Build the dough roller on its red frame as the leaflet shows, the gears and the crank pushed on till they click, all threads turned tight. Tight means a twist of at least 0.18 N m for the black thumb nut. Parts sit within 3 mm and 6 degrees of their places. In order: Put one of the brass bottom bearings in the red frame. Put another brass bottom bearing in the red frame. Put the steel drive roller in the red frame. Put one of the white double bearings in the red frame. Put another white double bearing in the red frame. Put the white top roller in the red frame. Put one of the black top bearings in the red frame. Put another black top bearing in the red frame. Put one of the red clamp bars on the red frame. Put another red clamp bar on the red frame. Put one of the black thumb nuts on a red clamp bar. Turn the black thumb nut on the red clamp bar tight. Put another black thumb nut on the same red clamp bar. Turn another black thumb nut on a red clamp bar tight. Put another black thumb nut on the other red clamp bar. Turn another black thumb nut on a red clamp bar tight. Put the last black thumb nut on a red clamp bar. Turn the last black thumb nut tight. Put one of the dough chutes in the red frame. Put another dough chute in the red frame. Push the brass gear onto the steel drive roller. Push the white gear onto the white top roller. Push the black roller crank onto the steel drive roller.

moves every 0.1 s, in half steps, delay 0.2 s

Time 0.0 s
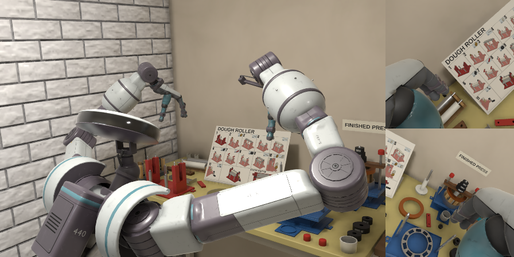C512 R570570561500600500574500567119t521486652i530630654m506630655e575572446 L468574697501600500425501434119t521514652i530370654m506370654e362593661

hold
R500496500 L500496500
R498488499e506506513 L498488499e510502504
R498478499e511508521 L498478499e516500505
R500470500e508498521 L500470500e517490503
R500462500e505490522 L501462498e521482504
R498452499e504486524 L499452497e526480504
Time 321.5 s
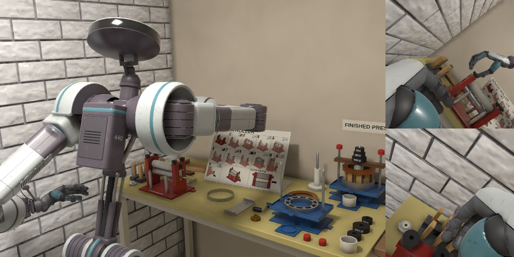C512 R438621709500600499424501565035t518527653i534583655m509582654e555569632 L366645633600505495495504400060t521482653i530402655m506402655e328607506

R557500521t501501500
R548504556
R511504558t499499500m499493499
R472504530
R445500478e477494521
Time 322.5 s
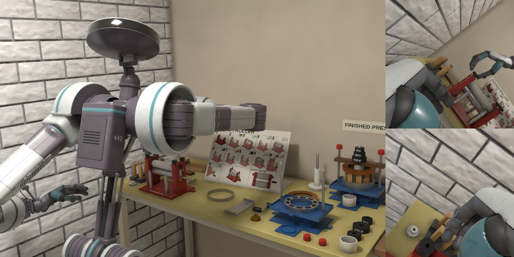C512 R438621707501600500424500565029t521533653i534583655m509582654e556569630 L365645632600505495495504400060t521482653i530402655m506402654e328607506

hold
hold
hold
R498500477
R500502462
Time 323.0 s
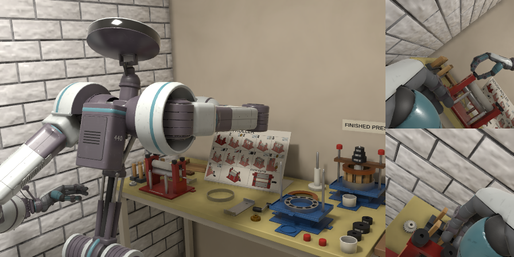C512 R440621707500600500424500565028t522534653i534583655m509582654e557569630 L365645633600505495495504400060t521482653i530402655m506402655e328607506

R523500498t500499500
R542500542
R522502556m500493498e487494513
R484504542e471492527
R453502497m500499500e474496524
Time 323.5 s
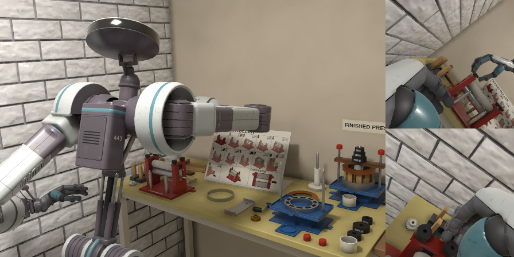C512 R444621709500600500424500564031t522533653i535586655m509584655e558569629 L365645632600505495495504400060t521482653i530402655m506402654e328607506

R446500455m500501500e488500509
R480498441t503504500e512502489
R522498457t504507499e531502472
R552502507t501502499e530500474
R556500551e512498491
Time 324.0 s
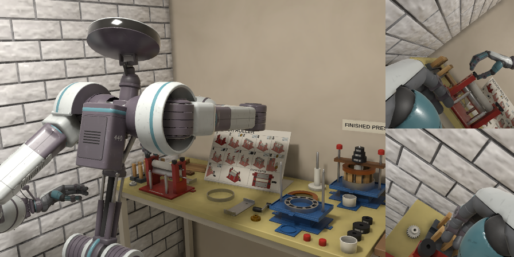C512 R437621703501600500424501565030t521532654i534583655m509583654e558569629 L365645632600505495495504400060t521482653i530402655m506402654e328607506

R525504562t499499500m499493499e488498511
R483502543
R449500494m500499500
R445500452
R479500440
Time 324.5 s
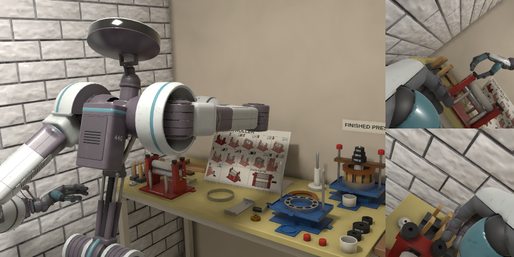C512 R441621712500600499424500565029t521533653i534583655m509582655e555568632 L366645633600505495495504400060t521482653i530402655m506402655e328607506

R518500455t508508500e532498475
R552498507t502503500e532492475
R556500551t500501500e514494490
R525502562m498493498
R483502546
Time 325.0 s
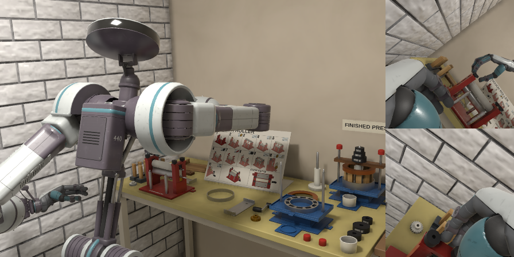C512 R442621705500600500423500564032t522534653i534583655m511589656e559568628 L365645632600505496495504400060t521482653i530402655m506402654e328607506

R451502496m500499500
R447500456t500499500
R482498461m500501500
R517498487t511506500e517496487
R526498507t504504500
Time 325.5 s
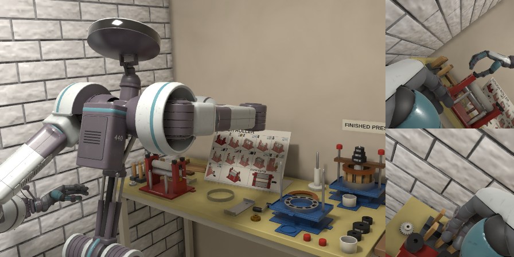C512 R437621707500600499423501564034t516528654i534583655m509582655e555569632 L366645633600505495495504400060t521482653i530402655m506402654e328607506

R513502506t501501500
Rt499500500
hold
hold
hold
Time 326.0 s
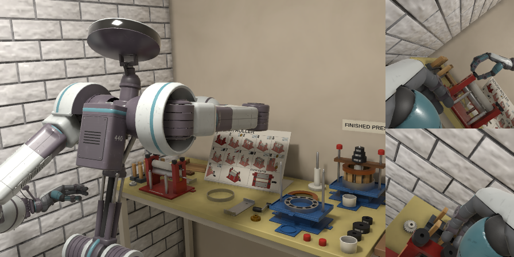C512 R440621708500600499424500565029t522533653i534583655m509583654e557568630 L366645633600505495495504400060t521482653i530402655m506402655e328607506

R502500501t500503500i500496500m500497500
Rt500505500i500495500m500495500
R502500501502500501500i500495500
Rt499505500i500495500m500495500
Rt499500500i500495500m500495500
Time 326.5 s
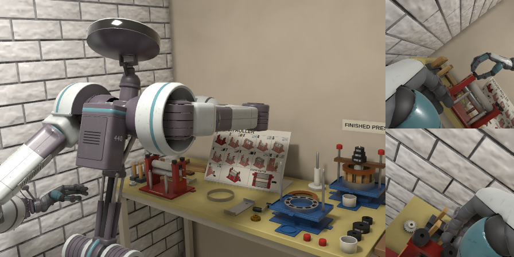C512 R441621708500600500424500565022t522537653i534579655m509580654e557568630 L366645633600505495495504400060t521482653i530402655m506402654e328607506

Ri500495500m501500500
R500500500500502500500t500502499i500499499m500499499
R500500500500516500500t501516496i499494498m500493497
R500500500500532500500t503527491i498490496m499488495
R500498500500538500500t503528491i498489496m499487495
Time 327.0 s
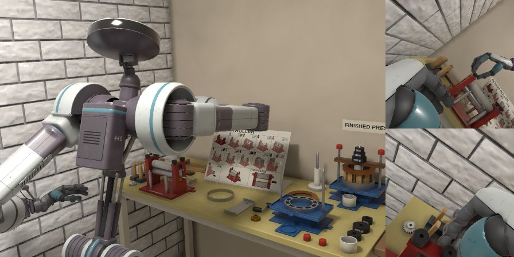C512 R440621708500600500425500566018t521537653i534574654m509577654e558568630 L365645633600505495495504400060t521482653i530402655m506402654e328607506

R500498500501538498500i498489496
R501498503501540498500t506529489i497488495m499485493
R501498503500540500500t507532487i497487495m499482492e488500509
R502498501500540500500t508536485i497486495m498480491
R503498502501540498500t509535485
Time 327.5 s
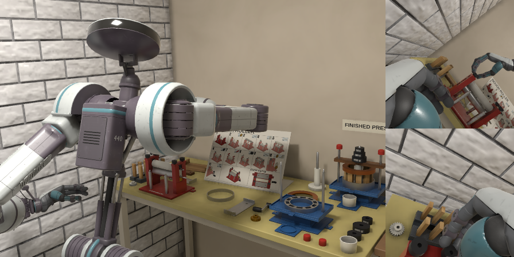C512 R440621707500600500453500588014t518540653i534571653m509577655e556570631 L365645632600505495495504400060t521482653i530402655m506402654e328607506

R505498503501540498500t508535486m498478490
R505498503501540498500i497487495
R506498501501530498500e482498514
R506498501500520500500
R506500501498516499500
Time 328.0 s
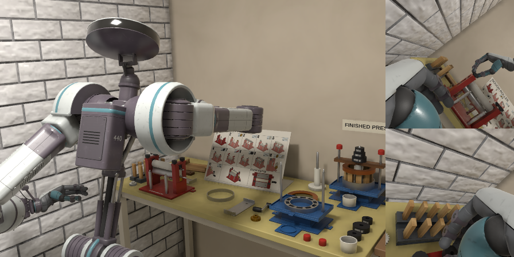C512 R439621707500600500486499599011t520542653i534569653m509578655e550571635 L365645632600505495495504400060t521482653i530402655m506402654e328607506

R503500499500496500500
hold
hold
hold
hold
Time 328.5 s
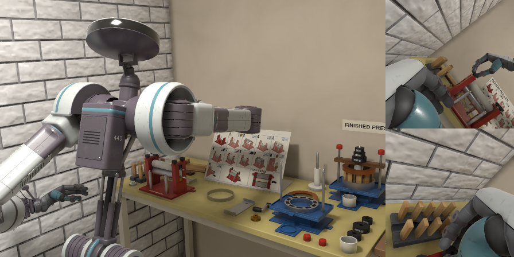C512 R439621707499600501488499599011t521542653i533569653m509578655e550572635 L365645633600505495495504400060t521482653i530402655m506402654e328607506

Rt506532487i498491496m499479492
Rt504517495i500506500m499486493
Rt503484504i502542501m500514498
Rt503445498i499574489m499553493
Rt503424484i500573480m499572484
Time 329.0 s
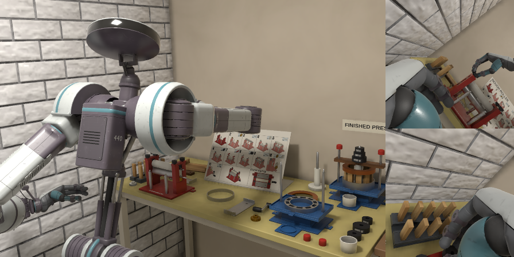C512 R440621707499600501489499599020t522541653i534581655m508580654e550572635 L365645633600505495495504400060t521482653i530402655m506402654e328607506

Rt497440481i496548477m497559480
Rt497465480i496521486
Rt499484488i497509493
Rm500507495
Rt500496496m500505497
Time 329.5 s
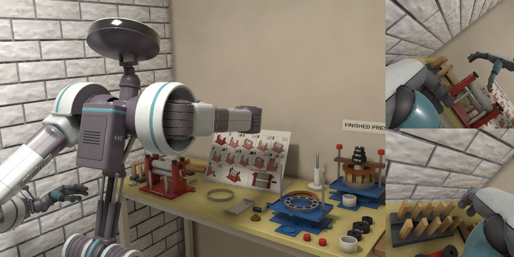C512 R440621707499600501489499599119t521460634i530658632m506656635e550572635 L365645633600505495495504400060t521482653i530402655m506402654e328607506

hold
hold
R502480501t500503502i500497503m500497503
R513464506500498500500t500505504i500495505m500494505
R550466522501486498500t500505504m500494505e538470477
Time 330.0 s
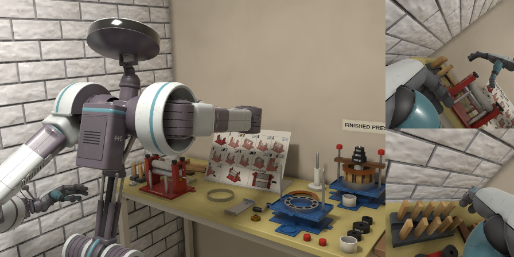C512 R440620707499600501489499599119t522456631i530659631m506660632e550571635 L365645633600505495495504400060t521482653i530402655m506402654e328607506

R588482536500474496500t500504504i500495505m500495505e563472455
R612498543500464496500t500504505i500495504m500496504e569484442
R614516544500458496500i499500500m501500500e565496441
R596550538502454497500t500507503i499495502m500497501e549514448
R574582529502452497500t500499500i500499501m500499501e532532459
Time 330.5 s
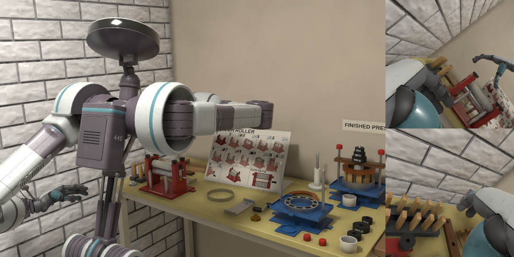C512 R462616716503600502463500593119t521463638i530652638m506652639e564565624 L366645632600505495495504400060t521482653i530402655m506402654e328607506

R549604519503452495500t500502501i500499500m500499500e515544472
R529616511505456496500t500507504i500495502m500497501e502552485
R513614506504464498500t500517509i500489505m500493502e494554491
R506602501504474498500t500517508i500489505e489550495
R501574498501484498500t500511505
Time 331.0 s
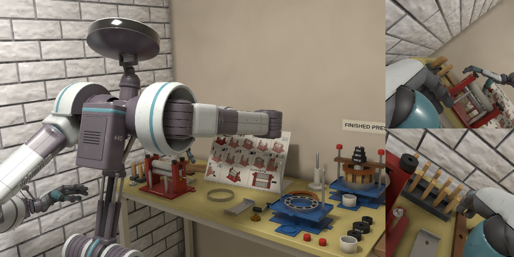C512 R474644721505600506429499570119t521473643i530645640m506648640e568577617 L365645633600505495495504400060t521482653i530402655m506402654e328607506

R498546499t500485493i500511496m500506499
R498520499t500481491i500511496
hold
R500500500i500502499
hold
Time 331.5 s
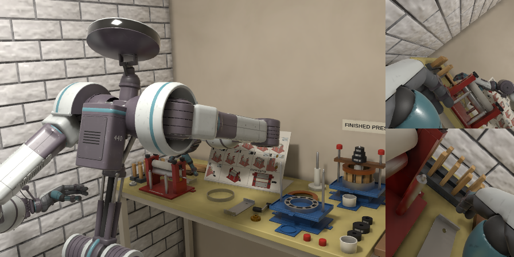C512 R474655721505600507424499565119t522466640i530650639m506651641e566583617 L365645633600505495495504400060t521482653i530402655m506402654e328607506

hold
hold
R501508503
R500520504502500501500
R500530504
R501532503
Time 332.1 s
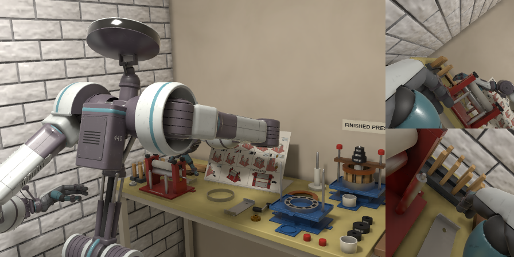C512 R474657722505600508424499565119t522464639i530651639m506651640e565584617 L365645632600505495495504400060t521482653i530402655m506402654e328607506

R499524502
R500516500
R500506500
hold
hold
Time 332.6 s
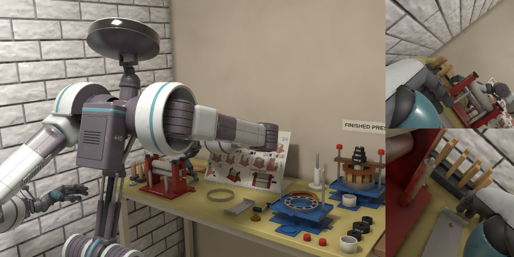C512 R474663722505600508424498565119t522464639i530651639m506651640e564588617 L365645633600505495495504400060t521482653i530402655m506402654e328607506

hold
Rt500504502i500497503m500496503
Rt500505503i500495504m500495504
Ri500495504m500495504
Ri500494504m500495504
Ri500495504m500495504
Rt500501500i500495503m500495503
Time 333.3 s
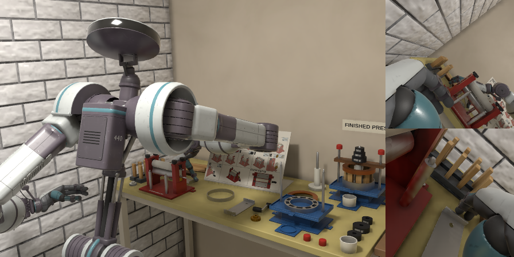C512 R474663722505600508424498565119t522469642i530646643m506646645e564588617 L365645633600505495495504400060t521482653i530402655m506402654e328607506

Rt500503502i501500500m500494504
Rt500502501i500501499m500494503
Ri500498501m500499500
Rt499505502i500495503m500498499
Rt499509504i500492504m500496500
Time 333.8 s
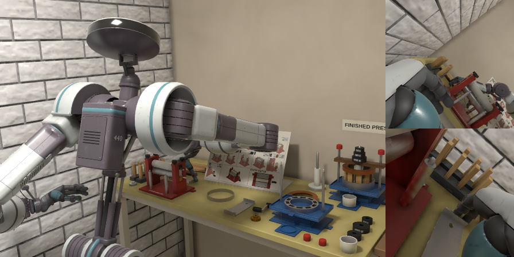C512 R474663722505600508424498565119t522471643i530643645m506641649e564588617 L365645633600505495495504400060t521482653i530402655m506402654e328607506

Rt499510504i500492503m500495501
Rt500510504i500490504m500492502
hold
hold
R502482501t499510503
R502458501e509472505
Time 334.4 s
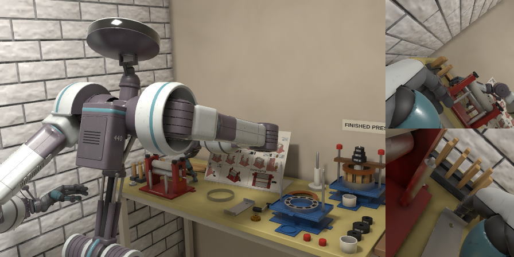C512 R474663722504600508424498565119t522473644i530641647m506641648e564588617 L365645633600505495495504400060t521482653i530402655m506402654e328607506

R500424500e513452506
R497400498e513446506
R497386498e513440506
R496388495498500499500e512440507
R495386490e512440503
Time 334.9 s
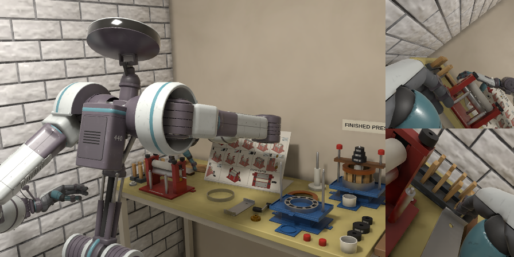C512 R474642722505600508424498565119t523474644i530642647m506641648e567576618 L365645633600505495495504400060t521482653i530402655m506402654e328607506

R490390478498498499500e513442498
R479406454t497508503e517450492
R468432433e518462486
R462464420e518478483
R463490423e515492483
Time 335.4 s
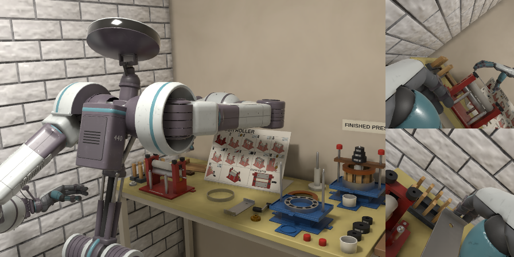C512 R469616712506600508423499564119t521473644i530642647m506641648e572562616 L365645633600505495495504400060t521482653i530402655m506402654e328607506

R472516443497500501500e509508489
R486518470
R495512490
R499506497
Rt500508503i499490504
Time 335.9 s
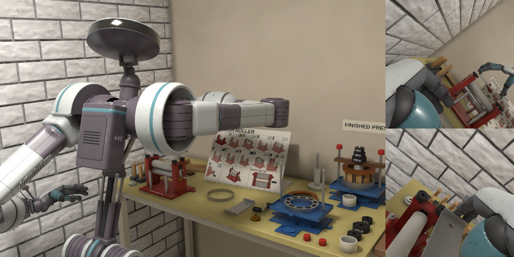C512 R463617700506600507423500564119t521473644i530641647m506641648e574562613 L365645633600505495495504400060t521482653i530402655m506402654e328607506

hold
R500500500499500502500
R502506501497500505500
R503514502496502507500
R502528501497502505500
R500540500498500503500
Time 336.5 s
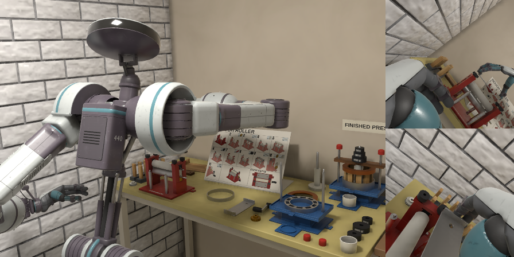C512 R464618699503600506424499564119t522473644i530641647m506641649e574564613 L365645633600505495495504400060t521482653i530402655m506402654e328607506

R500546500m501492502
R500544500
R498542499e497518498
R500538500e497514498
R500528500
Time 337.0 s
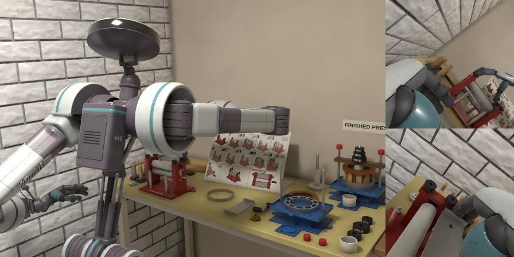C512 R464629699501600504424498565119t522473644i530641647m506641649e574571612 L365645633600505495495504400060t521482653i530402655m506402654e328607506

R500518500
R500506500
Rt498508502
hold
hold
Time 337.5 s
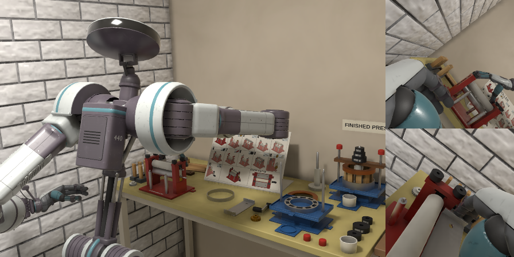C512 R464634700501600504424498565119t522473644i530641647m506641649e573573611 L365645633600505495495504400060t521482653i530402655m506402655e328607506

R500500500
R499504502501498498500
R499508502
R500510500t498506502m501490503
R500510500
R500510500
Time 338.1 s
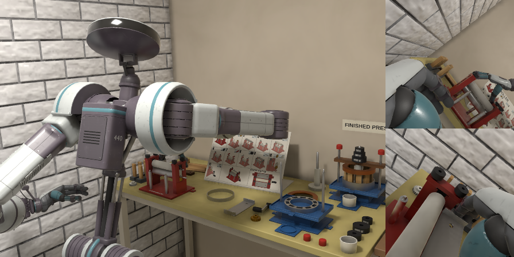C512 R464636700502600505423498564119t522474644i530642647m506641649e573574611 L365645633600505495495504400060t521482653i530402655m506402654e328607506

R500508500
hold
hold
Rt498503501i500495502m500495501
R500502500500500500500t501500500i500499500m500499500
Rt500499500i500501500m500501500
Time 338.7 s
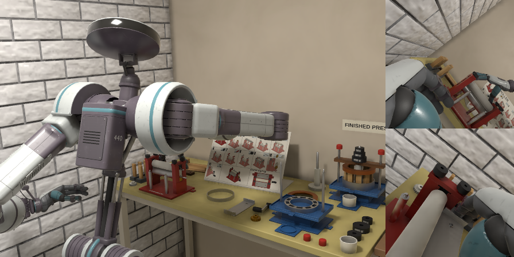C512 R464637700502600505423498564119t522474644i530642647m506641649e573575611 L365645633600505495495504400060t521482653i530402655m506402654e328607506

Rt500499499i500501499m500500499
Rt498499499m500500499
Rt500498499i500501499m500501499
Rt499495497i500505496m500505496
Rt498490493i500509492m500510491
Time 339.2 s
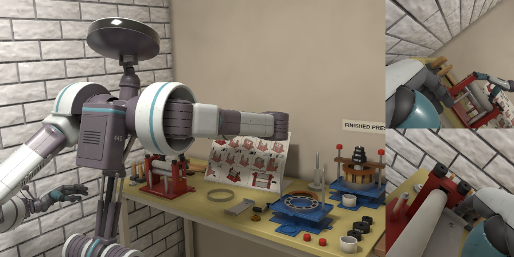C512 R464638700502600505423498564119t521471643i530644645m506643648e573575611 L365645633600505495495504400060t521482653i530402655m506402655e328607506

Rt499492494i501509491m500508493
Rt501498498i501507493m500504496
Rt501502502i501504496
Rm500499500
Ri501501500
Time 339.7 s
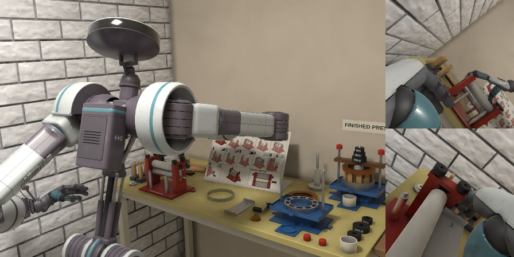C512 R464638700501600505424498565119t521464639i529653636m506652640e573575611 L366645633600505495495504400060t521482653i530402655m506402654e328607506

Ri502500501
R498492499i502499502
R498480499i502498502
R498462499i501498502
R498444499
R500434500i501499501e506460506
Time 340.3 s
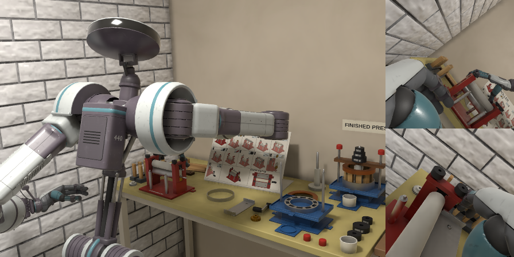C512 R464633700502600505424498565119t521465640i530652638m506651640e573573611 L365645633600505495495504400060t521482653i530402655m506402654e328607506

R500436500i501499501e506458506
R500448500i500499501e503468502
R500464500
R502482501i499500500
R500496500
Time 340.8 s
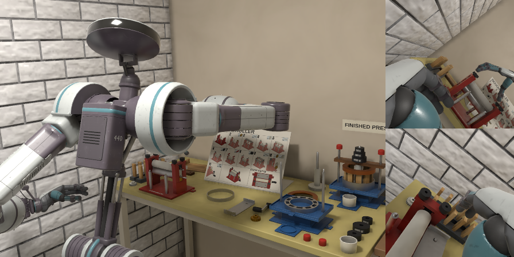C512 R464618700502600505423498564119t521465640i531650639m506651640e574564612 L365645633600505495495504400060t521482653i530402655m506402655e328607506

hold
hold
hold
B500498498
B499492490
B497484480
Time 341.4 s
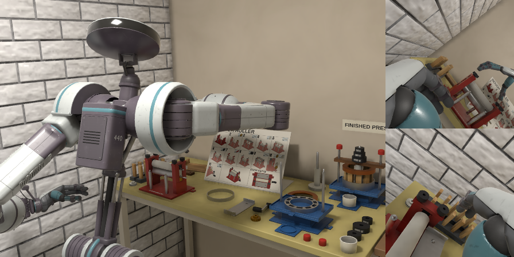C512 R464618700502600505423498564119t521464640i530651639m506651640e575564612 L366645633600505495495504400060t521482653i530402655m506402654e328607506

B495477471
B494472465
B494470463
B495472465
B496477472
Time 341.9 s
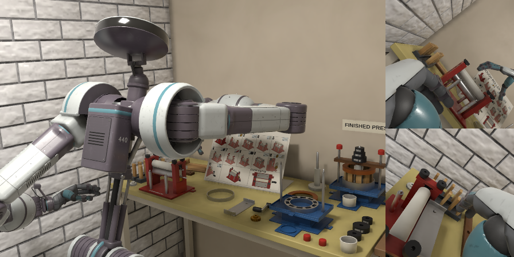C512 R489618686502600505431498572119t521464640i530651639m506651640e589564587 L384645630599505484484504401060t521482653i530402655m506402655e333607509

B497485480
B499493491
hold
hold
hold
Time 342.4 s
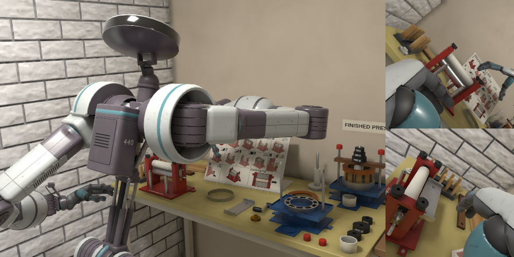C512 R503618677502600505436498576119t521464640i530651639m506651640e596564572 L394645628597505478478504403060t521482653i530402655m506402654e335607510

hold
hold
hold
hold
hold
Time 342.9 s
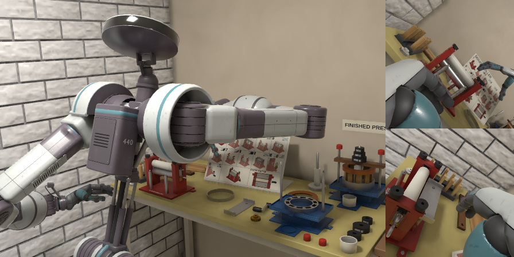C512 R502618678502600505436498576119t521464640i530651639m506651640e596564573 L394645628598505478478504402060t521482653i530402655m506402655e335607510

R508510486500506500500
R520520468500516500500
R535534444501532498500
R544546426501548498500
R547552421501558498500
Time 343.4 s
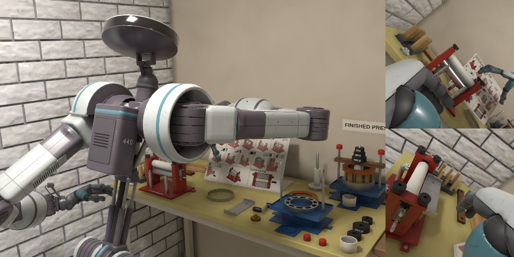C512 R506622671504600504446498584119t521464640i530651639m506651640e599566565 L394645628598505478478504402060t521482653i530402655m506402654e335607510

R545548424501564498500
R541544429501566498500e508544446
R542544432499564497500
R542544432498564496500
R541546429498564496500
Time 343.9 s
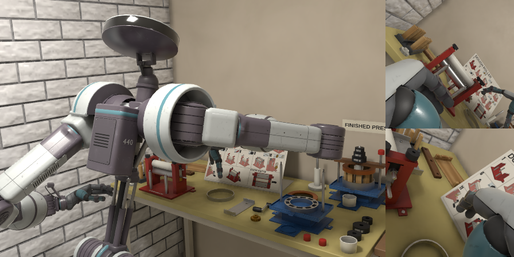C512 R518635651506600502502498600119t521464640i530651639m506651640e603579547 L394645628598505478478504402060t521482653i530402655m506402655e335607510

R545548427498564496500e492546471
R547552423498562496500e491542469
R544552426498554496500e493538463
R539550433498542496500
R527542456498524496500
